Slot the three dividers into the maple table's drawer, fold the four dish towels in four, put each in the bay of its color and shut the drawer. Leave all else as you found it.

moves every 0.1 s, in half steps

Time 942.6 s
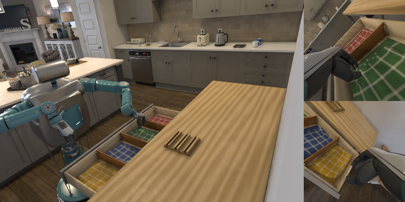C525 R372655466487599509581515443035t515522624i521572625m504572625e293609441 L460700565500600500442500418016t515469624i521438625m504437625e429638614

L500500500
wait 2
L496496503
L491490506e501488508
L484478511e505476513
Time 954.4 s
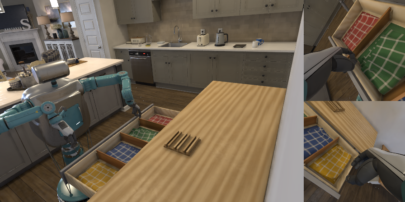C525 R372655466487599509581515443035t515522624i521572625m504572625e293609441 L446685573470593478446465424000t533422594i529390621m505459564e428622633

L502488498
hold
hold
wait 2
Lt501508510i499496498m500500505
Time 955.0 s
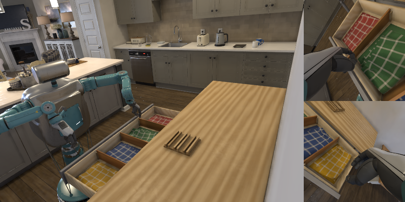C525 R372655466487599509581515443035t515522624i521572625m504572625e293609441 L446684573470593478446465424000t533422594i529390621m505459564e428621633

Lt499538529i497490494m500493527
Lt491580529i494488492m499463548
Lt485599505i494488491m498419540
Lt484578486i495490492m499418516
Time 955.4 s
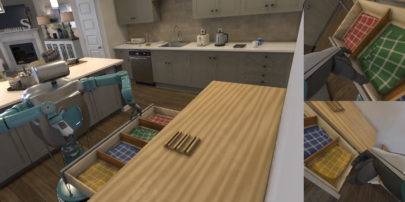C525 R372655466487599509581515443035t515522624i521572625m504572625e293609441 L446684573470593478446465424076t525492626i523378613m504425613e428621633

Lt490541482i498492493
Lt497517488i499495496
Lt501506495m500494497
Lt503503498
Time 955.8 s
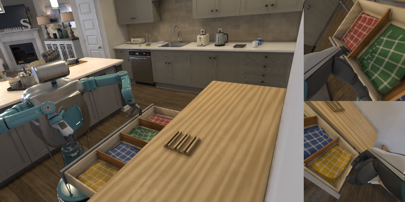C525 R372655466487599509581515443035t515522624i521572625m504572625e293609441 L446684573470593478446465424096t517536609i521370607m504371608e428621633

Lt502501498
Lt497497501i500503502m500503502
L502502500500504498500t496491506i500508507m500508507
L504502499497510496500t497488509i500512510m500512510
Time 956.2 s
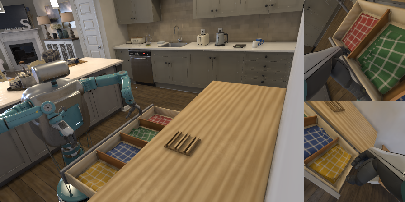C525 R372655466487599509581515443035t515522624i521572625m504572625e293609441 L446684573470593479444465425096t516531611i521375611m504375613e428621633

L510504498495520495500t499489508i500511509m500511509
L514504497492528491500t500492505i500510507
L516504497492532489500i500505504m500505504
L516504497491534487500t500497502i500504502m500504502
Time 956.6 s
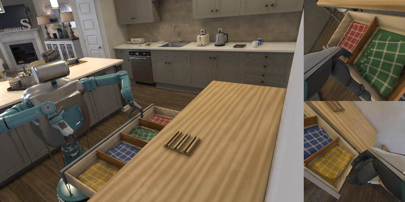C525 R372655466487599509581515443035t515522624i521572625m504572625e293609441 L449685572472594480428465440096t516521618i521386620m504384621e427622636

L518506497491534487500t500501501m500502501
L518506497491534487500t500502498i500505502m500504501
L518506497492534489500t500502498i500499500m500501500
L516504497492534489500t500498500i500499500
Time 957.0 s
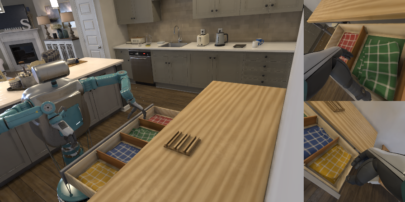C525 R372655466487599509581515443035t515522624i521572625m504572625e293609441 L453687571475595481412469463096t516522617i521388621m504388621e425623641

L518504497491534487500t502497502m500499500
L518506497491534487500
L518506497490534490500t499499501
L518506497490534490500
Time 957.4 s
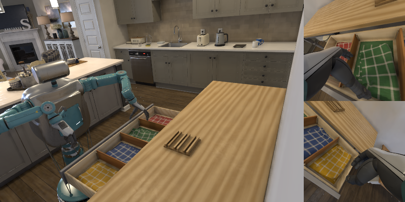C525 R372655466487599509581515443035t515522624i521572625m504572625e293609441 L457688570478596481404475489096t516520619i521387620m504387621e423624646

L518508497491534487500e490498520
L518510497491534487500
L520510496490534490500
L520512498490534490500
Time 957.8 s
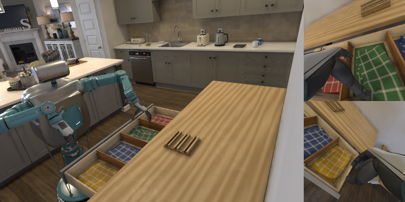C525 R372655466487599509581515443035t515522624i521572625m504572625e293609441 L461690569481596480403484515096t515520619i521387620m504387621e421625650

L520512498491534487500
L520512496491534487500
L522512496492534489500
L520514496492534489500
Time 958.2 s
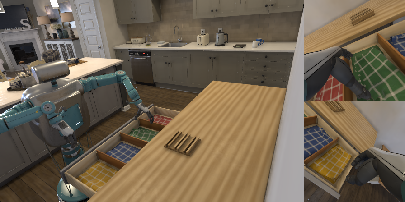C525 R372655466487599509581515443035t515522624i521572625m504572625e293609441 L465692568483596479408492537096t515520619i521387620m504387621e420626652

L520514496490534490500
L520514496490534490500
L520514496492534489500
L520512496492532489500
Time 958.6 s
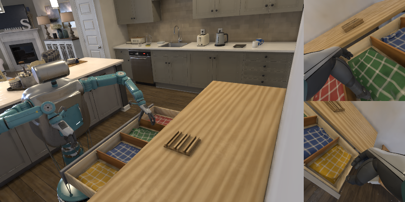C525 R372655466487599509581515443035t515522624i521572625m504572625e293609441 L470695567485596476422503562096t515520619i521387620m504387621e420628652

L516508497494524491500
L510504498497514493500
L504504499
L502502500500502498500
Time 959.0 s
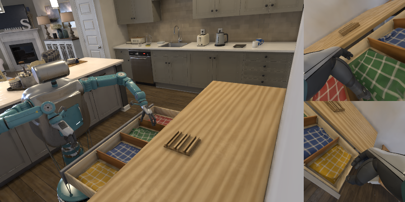C525 R372655466487599509581515443035t515522624i521572625m504572625e293609441 L472696567487596475428508569096t515520619i521387620m504387621e420629651

L500500500
hold
Lt500495502i500503502m500503502
L500502500t500490505i500509505m500508504
L498506502500502502500t500488505i500513505m500512504
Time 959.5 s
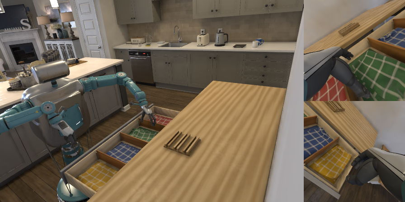C525 R372655466487599509581515443035t515522624i521572625m504572625e293609441 L472696567487596475428508569096t515516621i521390622m504390623e420629651

L496514503t500489503i500513503m500512502
L495520505500502500500t500489501i500509501m500511500
L493524505500504500500t500495500m500505500
L495524507502504502500t500497500i500503500m500504500
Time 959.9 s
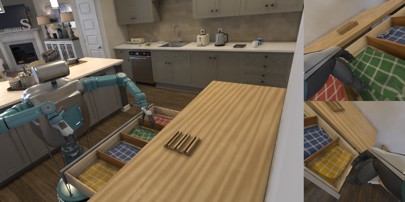C525 R372655466487599509581515443035t515522624i521572625m504572625e293609441 L470700568486596476429507570083t516502624i521404625m504403625e420631651

L495524505502504502500t500498500
L495524505t500493501i500505501m500503500e503502495
L493524505500502502500t500499500i500501500m500501500
L493524507500504502500i500499500
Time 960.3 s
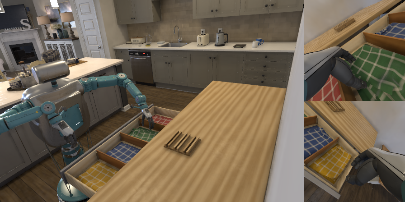C525 R372655466487599509581515443035t515522624i521572625m504572625e293609441 L469705569484596477431506572077t516498625i521408626m504406625e420632650

L493526507
L495524505502504500500
L495522505502504500500
L495520505502504502500
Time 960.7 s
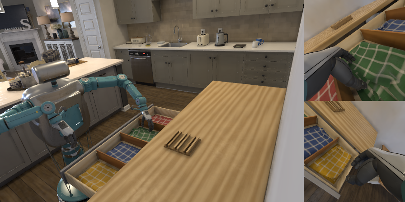C525 R372655466487599509581515443035t515522624i521572625m504572625e293609441 L468711571483596478433505574079t516500625i521406626m504406625e420634649

L497516505
L496510503
L498506500
hold
